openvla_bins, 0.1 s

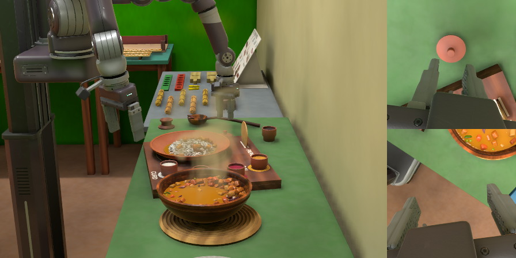R -170 5 1435, 14 90 41, 68 21 -70, 94. L 119 -52 2132, 2 95 30, 85 15 -51, 34. Base. Camera 685, -2 -95 -30

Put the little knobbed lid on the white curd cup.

128 128 128 128 128 128 255 128 128 128 128 128 128 93 128 128 128
